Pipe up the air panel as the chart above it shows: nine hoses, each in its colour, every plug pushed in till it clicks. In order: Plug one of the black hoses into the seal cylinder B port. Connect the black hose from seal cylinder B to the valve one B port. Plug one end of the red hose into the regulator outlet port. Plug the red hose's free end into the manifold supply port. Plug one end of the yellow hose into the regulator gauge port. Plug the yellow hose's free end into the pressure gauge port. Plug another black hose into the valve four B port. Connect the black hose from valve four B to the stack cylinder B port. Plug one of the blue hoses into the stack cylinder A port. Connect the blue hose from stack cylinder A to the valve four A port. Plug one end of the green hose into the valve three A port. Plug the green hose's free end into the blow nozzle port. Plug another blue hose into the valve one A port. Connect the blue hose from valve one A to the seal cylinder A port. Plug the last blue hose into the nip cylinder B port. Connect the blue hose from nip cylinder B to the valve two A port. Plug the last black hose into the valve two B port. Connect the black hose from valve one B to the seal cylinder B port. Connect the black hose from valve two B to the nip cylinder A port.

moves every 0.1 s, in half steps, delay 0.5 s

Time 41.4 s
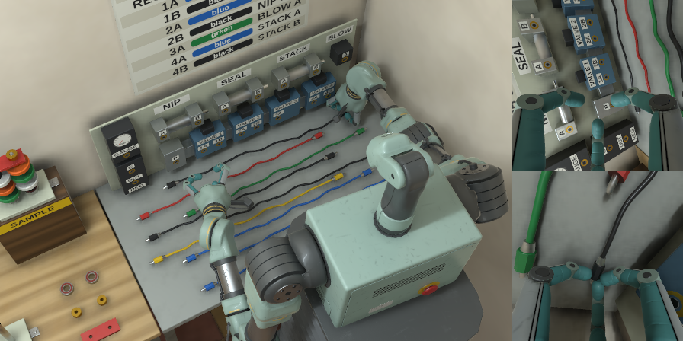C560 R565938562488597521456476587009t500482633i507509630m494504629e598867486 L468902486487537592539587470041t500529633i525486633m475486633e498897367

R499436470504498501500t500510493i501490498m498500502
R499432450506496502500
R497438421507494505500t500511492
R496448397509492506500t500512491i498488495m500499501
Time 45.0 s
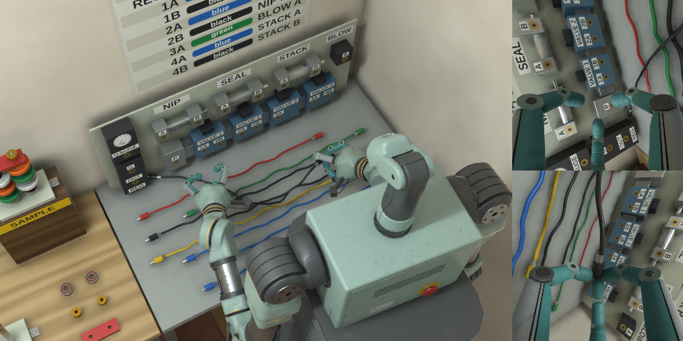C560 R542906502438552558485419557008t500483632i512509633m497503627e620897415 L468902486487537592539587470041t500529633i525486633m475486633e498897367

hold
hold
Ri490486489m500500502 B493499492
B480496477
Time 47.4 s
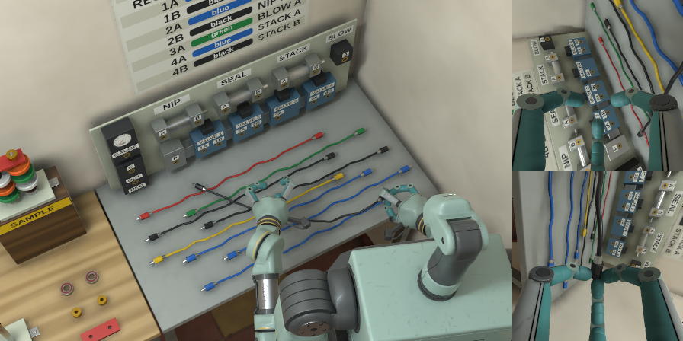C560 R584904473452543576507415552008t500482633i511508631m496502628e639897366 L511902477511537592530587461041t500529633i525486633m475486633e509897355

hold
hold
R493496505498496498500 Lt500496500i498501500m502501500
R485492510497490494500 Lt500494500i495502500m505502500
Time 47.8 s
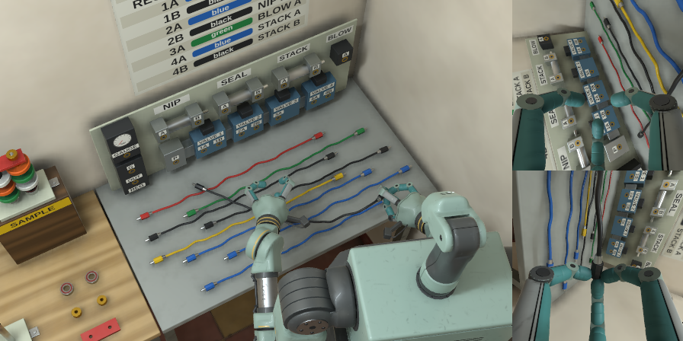C560 R583905474452543576507415552008t500482633i511508631m496502628e639897367 L510902478511538592530587461041t500529633i525486633m475486633e509897355

R469486518493482489500t500512491i492487491m498500502
R454482526490476485500 Lt500499499i497501499m503501499
R443478533486470480500 Lt500493495i489506493m511506493
R437476538485466478500 Lt500500499i497502498m503502498
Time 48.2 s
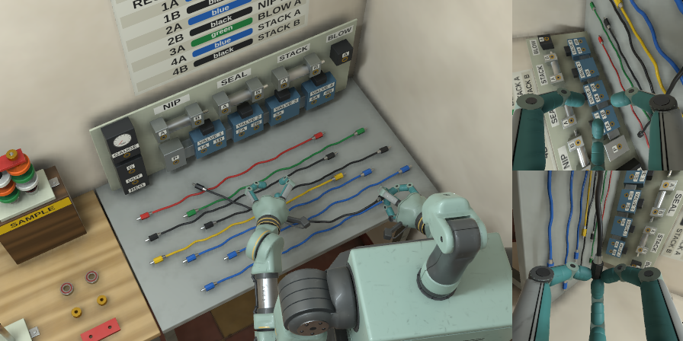C560 R583904474452543576507415552008t500482633i511508631m496502628e639897367 L510902477511537592530587461041t500529633i525486633m475486633e509897355

R434474540485462478500 Lt500494497i490506495m510506495
R432474540485462478500 Lt500503503i504498504m496498504
R430474540485462478500
R430474540485462476500
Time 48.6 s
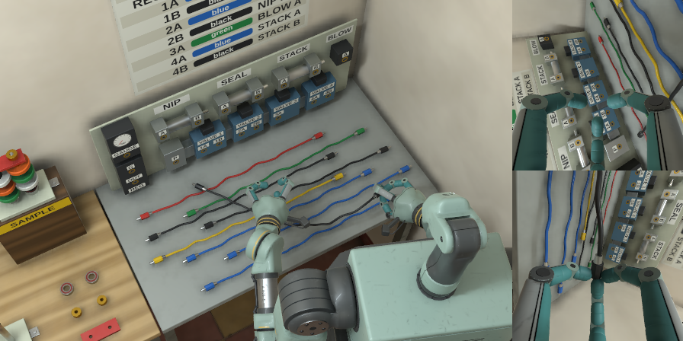C560 R579903476448547571499416555008t500482633i511508632m496502628e639897375 L510902477511537592530587461032t500523632i521488632m479488632e509897355

R430472540485462476500
R430472540485462476500
R433474538485464478500
R439476537484466480500e442434604
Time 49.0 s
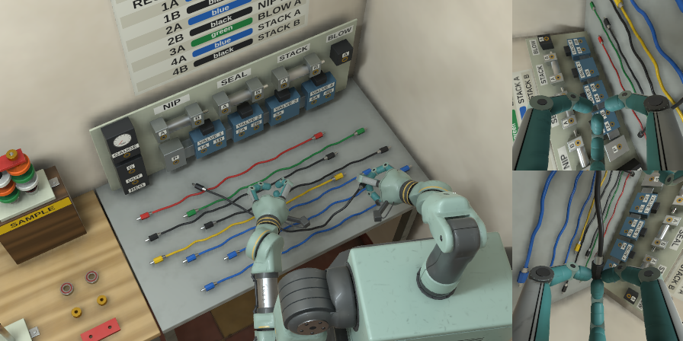C560 R568900483442559556478422559008t500483633i512508632m496502628e637895396 L510902478511538592530587461017t500519630i513492629m487492629e509897355

R450480528488474484500
R463484520492480487500
hold
R492492503
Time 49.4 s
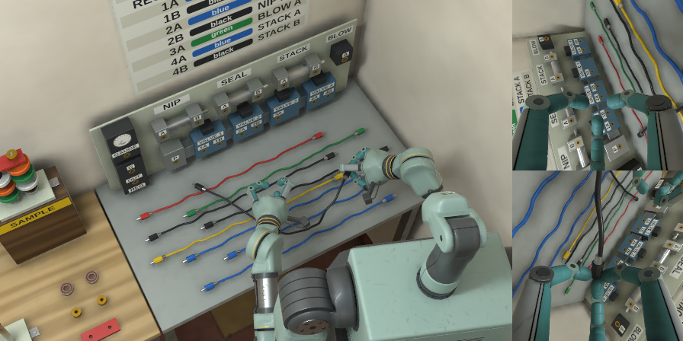C560 R557897489441571539456432559008t500483633i512508632m496502628e631888418 L510902478511538592530587461028t500523633i519489633m481489633e509897355

R500496500
hold
hold
hold
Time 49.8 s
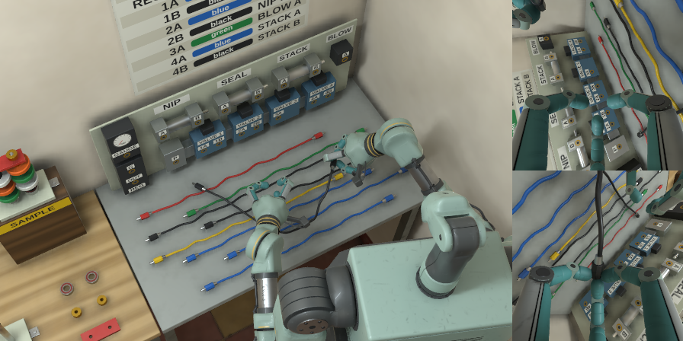C560 R548895494444579524440441555008t500483633i512508632m496502628e623878432 L510902478511538592530587461029t500523633i519489633m481489633e509897355

hold
hold
hold
hold
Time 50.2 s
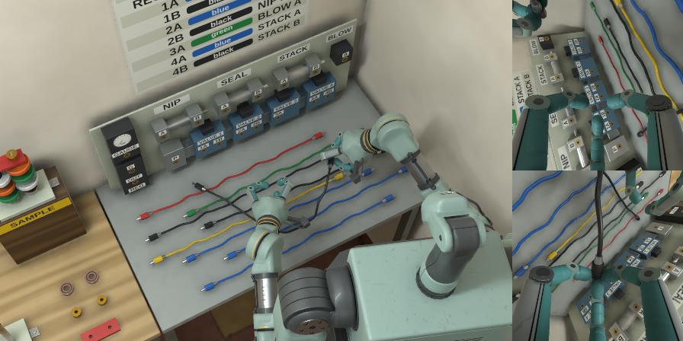C560 R547894494445580522438443554008t500483633i512508632m496502628e622877434 L510902477511537592530587461029t500523633i519489633m481489633e509897355

L500494500e493498505
L499490504502496500500e487498506
L499484508504494499500e475496507
L499476510506492499500e467494508
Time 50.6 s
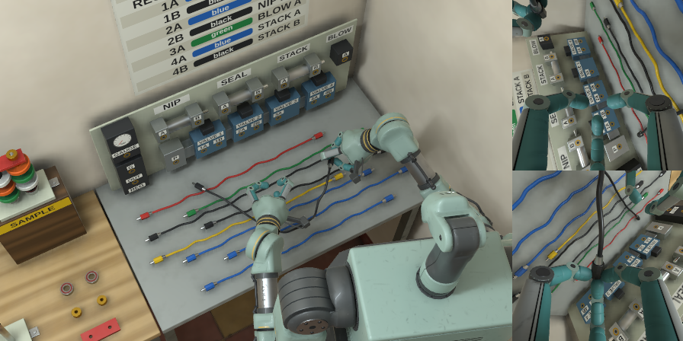C560 R547894495445580522438443554008t500483633i512508632m496502628e622877434 L510902478511537592530587461029t500523633i519489633m481489633e509897355

L501470510510492497500e454492510
L502462512513492496500e446488511
L507456511517492494500e438486512
L513448510521494493500e432482513
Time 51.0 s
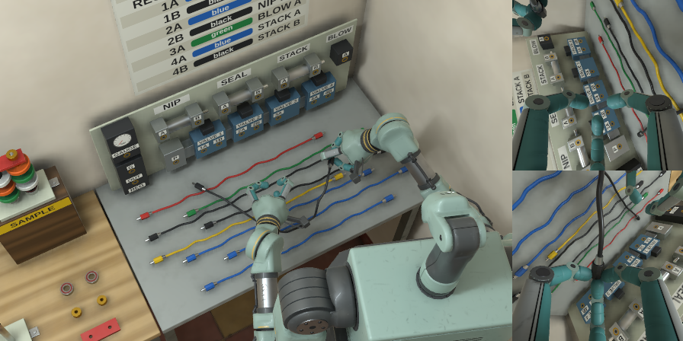C560 R547894494445580522438443554008t500483633i512508632m496502628e622877434 L510902478511537592530587461029t500523633i519489633m481489633e509896355

L522444505523498491500e428478513
L532442500526504489500e424474512
L543442493526510487500e422470512
L552446485526516485500e420466512
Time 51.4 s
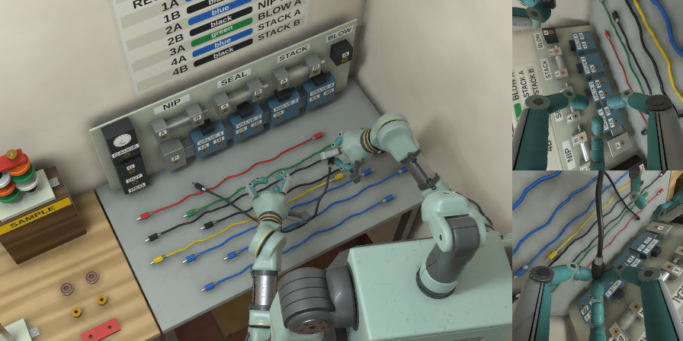C560 R547894494445580522438443554008t500483632i512508632m496502628e622877434 L510898480507533594533588466029t500523633i519489633m481489633e503895356

L560454475524522483500e420464510
L565462466520528482500e422462510
L566470458516532482500e428460509
Rt500511491m498500503 L565478452510534483500e434460508
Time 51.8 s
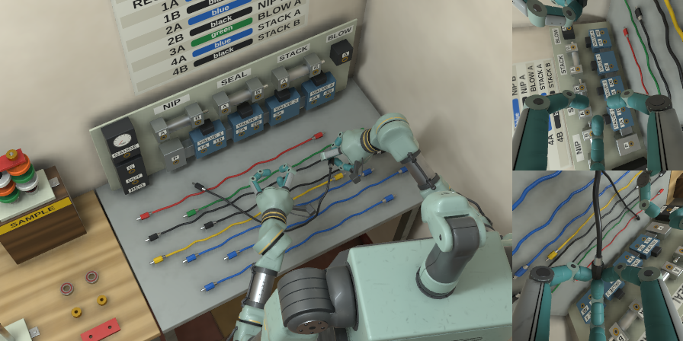C560 R547894494445580522438443554008t500483632i512507633m496502628e622877434 L512890481506522597537590478029t500523633i519489633m481489633e492892357

L561486449506532485500e441460507
L555494451502532486500e449464508
L548500454499528490500e457468509
L537502460499524492500e465474508
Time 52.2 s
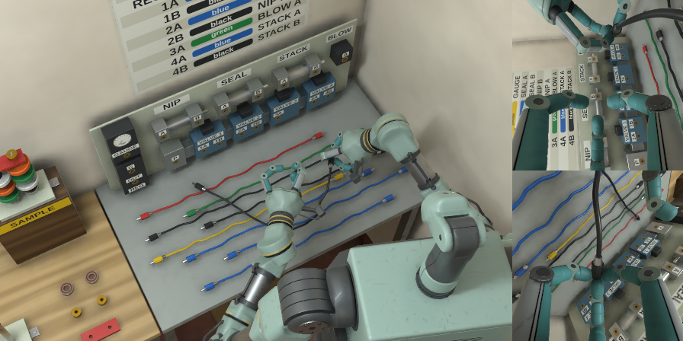C560 R547894494445580522438443554008t500483632i512507633m496502628e622877434 L521882479517507598543589486029t500523633i519489633m481489633e479887359

L528502467499518494500e473480507
L519502476499512496500e483486504
Le491492505
hold
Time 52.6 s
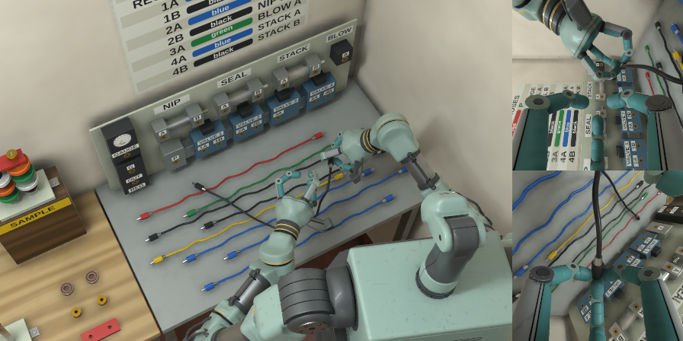C560 R547894494445580522438443554008t500483632i512507633m496502628e622877434 L531879471535501594548586482029t500523633i519489633m481489633e469881359

hold
hold
hold
hold
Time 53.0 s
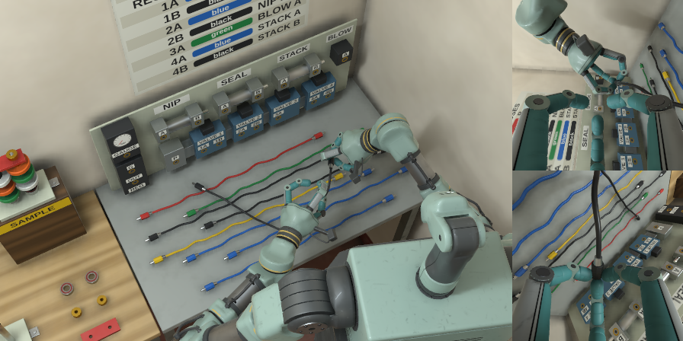C560 R547894494445580522438443554008t500483632i512507633m495502628e622877434 L536880466545500589549584476029t500523633i519489633m481489633e464877359

hold
hold
hold
hold
R502496496502504500500
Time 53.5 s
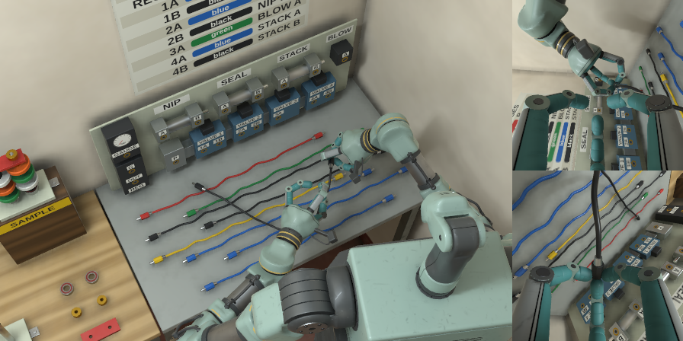C560 R547894494445580522438443554008t500483632i512507633m495501628e622877434 L537880465546500589549583474029t500523633i519489633m481489633e464876359

R502496496504510499500i490486488m499501502
R502496496506518497500
R504494497511526495500i489486488
R505494495513532494500
R507496495513532494500
R505496495511528493500
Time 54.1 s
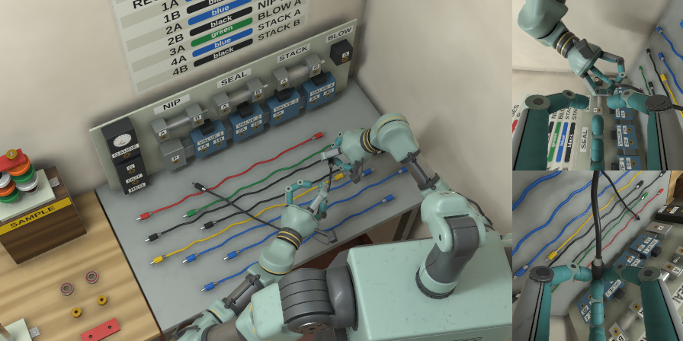C560 R547894495445580522438443554008t500483632i512507633m495501628e622877434 L537880465546500589549583474029t500523633i519489633m481489633e464876359

R504496497509522495500
hold
hold
hold
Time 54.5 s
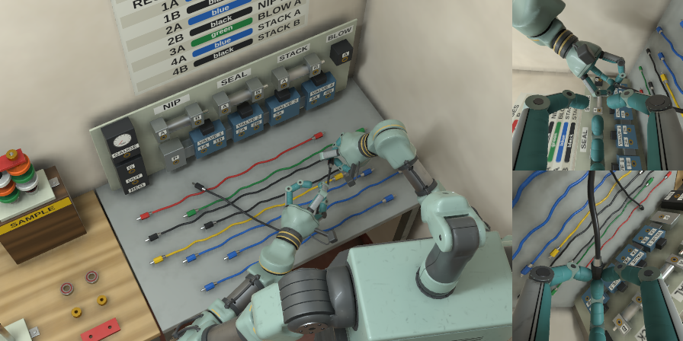C560 R547894494450580532444441558008t500483632i513507633m495502628e620879430 L537880465546500589549583474029t500523633i519489633m481489633e464876359

hold
hold
hold
hold
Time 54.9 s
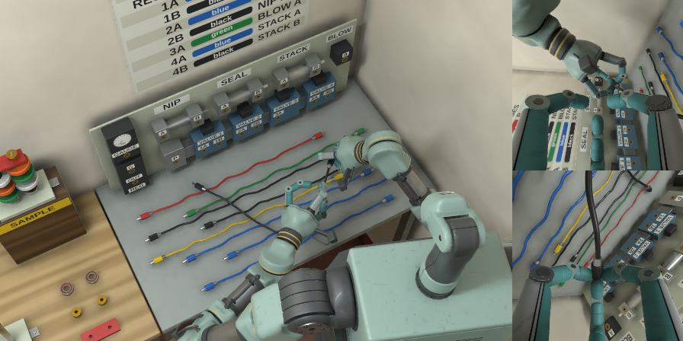C560 R548893494457580543450440562008t500483632i513507633m495502628e618881427 L537880465546500589549583474029t500523633i519489633m481489633e464876359

R504498497
hold
hold
hold
